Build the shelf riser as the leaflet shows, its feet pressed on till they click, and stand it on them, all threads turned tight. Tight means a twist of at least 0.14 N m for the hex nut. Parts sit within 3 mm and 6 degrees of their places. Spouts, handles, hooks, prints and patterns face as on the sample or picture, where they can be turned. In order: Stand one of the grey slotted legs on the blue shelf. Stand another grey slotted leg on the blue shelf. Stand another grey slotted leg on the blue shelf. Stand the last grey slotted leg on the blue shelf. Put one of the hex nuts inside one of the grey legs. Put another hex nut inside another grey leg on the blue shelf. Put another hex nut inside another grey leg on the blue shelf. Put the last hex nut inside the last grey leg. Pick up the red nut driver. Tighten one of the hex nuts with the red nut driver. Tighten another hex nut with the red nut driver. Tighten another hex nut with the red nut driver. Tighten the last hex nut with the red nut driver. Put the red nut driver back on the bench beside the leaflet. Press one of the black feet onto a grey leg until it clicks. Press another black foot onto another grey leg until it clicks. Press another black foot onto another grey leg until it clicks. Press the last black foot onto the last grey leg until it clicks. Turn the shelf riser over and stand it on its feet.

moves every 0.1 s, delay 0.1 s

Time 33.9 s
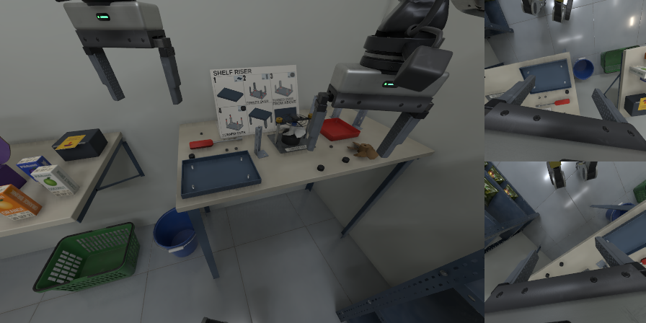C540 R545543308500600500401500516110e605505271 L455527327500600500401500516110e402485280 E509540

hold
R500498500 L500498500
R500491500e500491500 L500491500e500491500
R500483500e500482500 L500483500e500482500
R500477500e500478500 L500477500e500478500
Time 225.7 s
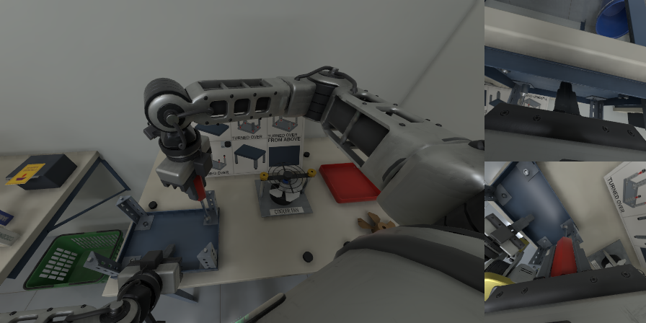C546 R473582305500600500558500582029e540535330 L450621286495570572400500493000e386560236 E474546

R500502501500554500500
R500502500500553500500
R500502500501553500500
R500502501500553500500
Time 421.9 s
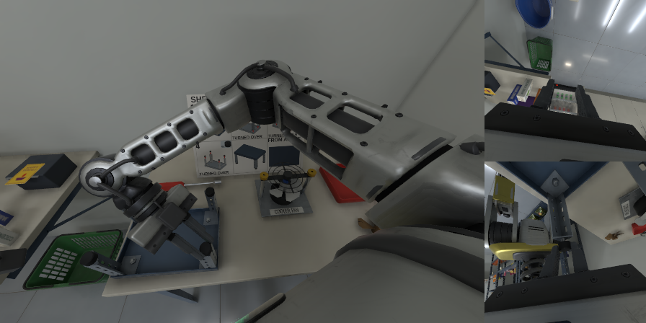C546 R481589275564571469544500590023e510529320 L390583256458591497507500400042e374524198 E474546

R497499502
R498501501
R499502500
R500503500
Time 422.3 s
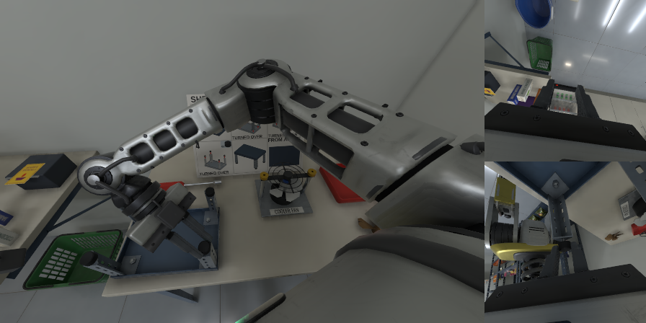C546 R481589276564571469544500590023e509529320 L390583256458591497507500400042e374524198 E474546

R500504500
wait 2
R500502500
R500500500
R501499501
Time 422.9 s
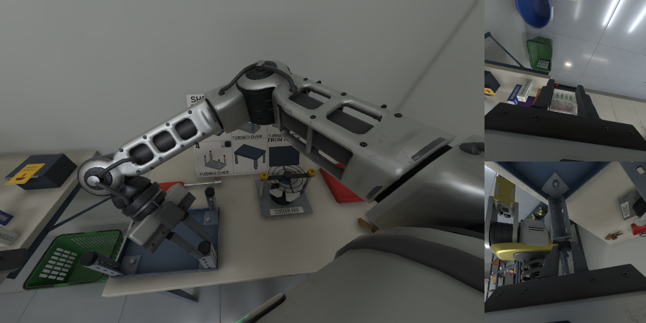C546 R481589276564571469544500590023e509529320 L390583256458591497507500400042e374524198 E474546

R502499501
R502501500
R501502500
R500503500
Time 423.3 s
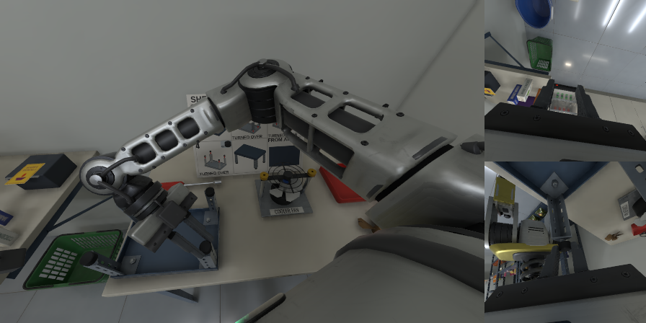C546 R481589276563571469544500590023e510529320 L390583256458591497507500400042e374524198 E474546

R500504500
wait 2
R500502500
R500500500
R499499499
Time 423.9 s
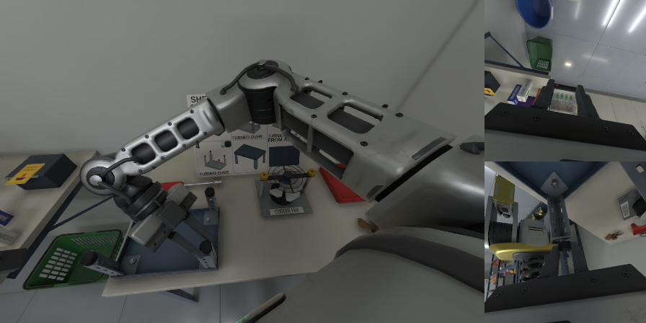C546 R481589276564571469544500590023e510529320 L390583256458591497507500400042e374524198 E474546

R498499497
R499501498
R500502499
R500503500
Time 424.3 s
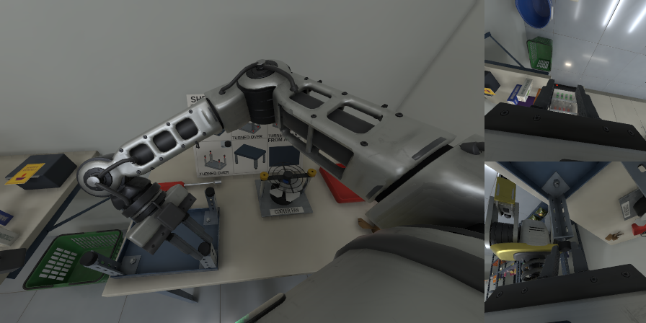C546 R481589275563571469544500590023e509529320 L390583256458591497507500400042e374524198 E474546

R500503500
R500503500
hold
hold
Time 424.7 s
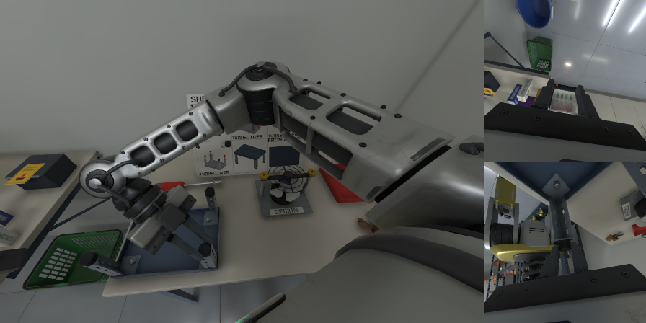C546 R481590275563571469544500590023e509529320 L390583256458591497507500400042e374524198 E474546

R500502500
R500503500
R500504500
R500505500
R500507500
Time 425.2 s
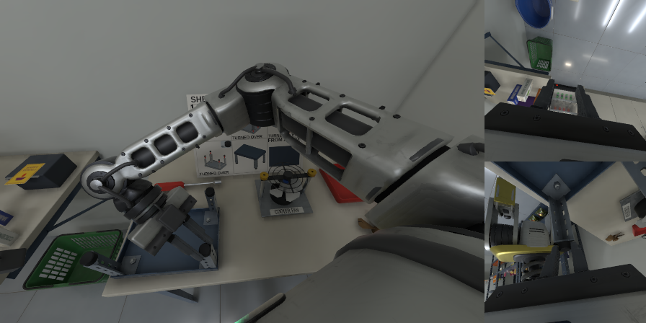C546 R481591275564570469544500590023e509530319 L390583256458591497507500400042e374524198 E474546

R500510500
R500510500
R500512500
hold
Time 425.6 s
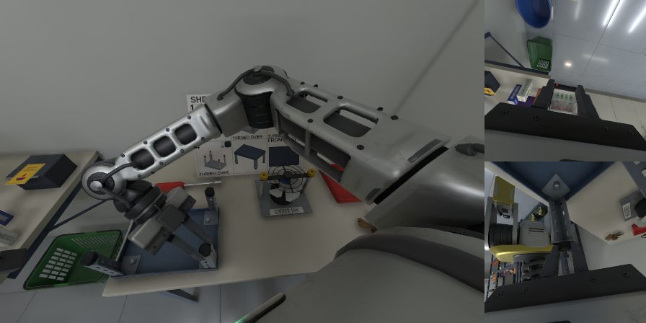C546 R480591276565569469544500590023e508531319 L390583256458591497507500400042e374524198 E474546

hold
hold
R500507500
R500505500
R500502500
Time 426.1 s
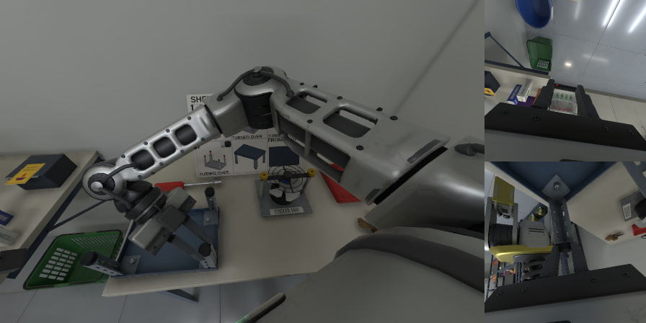C546 R481591276564570469544500590023e508531319 L390583256458591497507500400042e374524198 E474546

R500500500
R500499500
R500498500
hold
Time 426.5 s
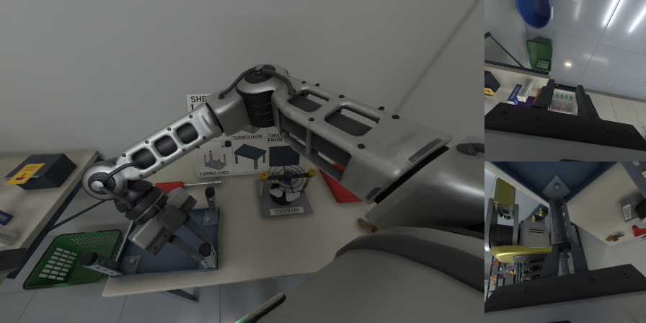C546 R481591275563571469544500590023e509530320 L390583256458591497507500400042e375524198 E474546

hold
L500496500
R500499500500500500519 L500491500
L500488500
R500501500 L500487500
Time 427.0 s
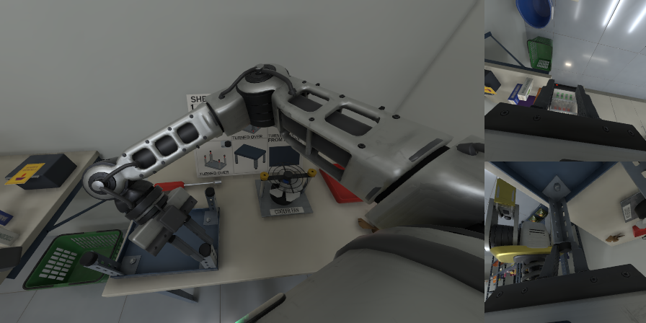C546 R481591275563571469544500590042e509530320 L390580256458591497507500400042e375523198 E474546

L500489500
R500501500 L500491500
R500496500 L500495500
R500490500
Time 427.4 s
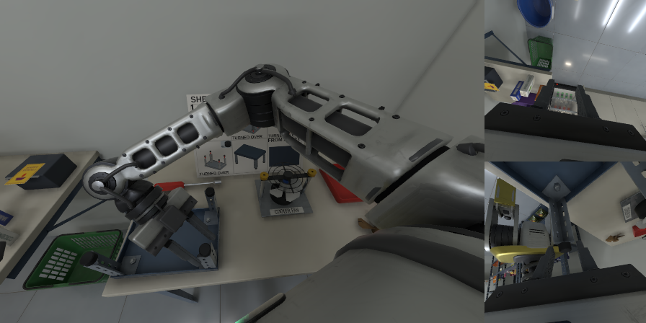C546 R481591275563571469544500590042e509530320 L390576256458591497507500400042e375522197 E474546

R500480500 L500500500
R500471500
R500465499e501470498
R500463500e500467496
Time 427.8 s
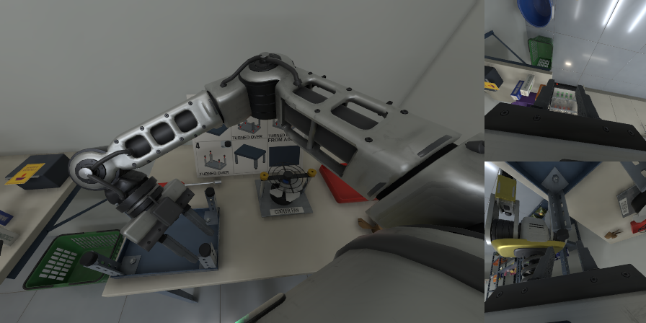C546 R481579275563571469544500590042e510521320 L390576256458591497507500400042e375522197 E474546

R500470500e502476497
R500480500
R500490500
R500497500
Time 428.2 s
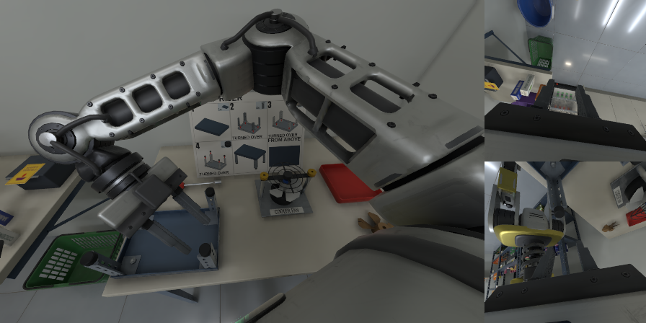C546 R481569275563571469544500590042e511514319 L390576256458591497507500400042e375522197 E474546

hold
hold
B500500495
B500500482
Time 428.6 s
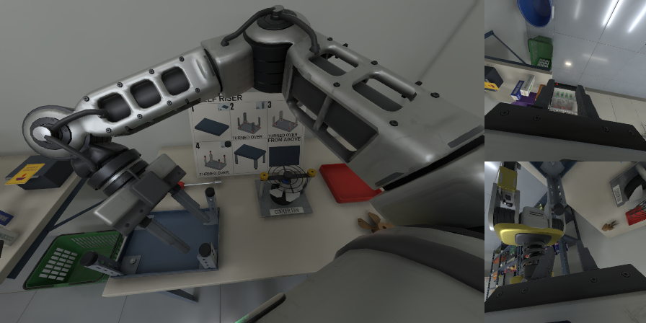C546 R481569275563571469544500590042e511514319 L390576256458591497507500400042e375522198 E474546

R501500500 B500500465
L501500501 B500500450
R501500501 L501500502 B500500441
B500500439
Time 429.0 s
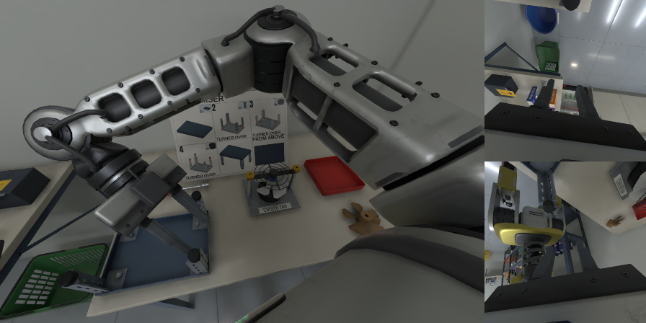C546 R481569275563571469544500590042e509514319 L391576257458591497507500400042e375522195 E474546

B500500443
B500500453
L500500499 B500500468
B499500486
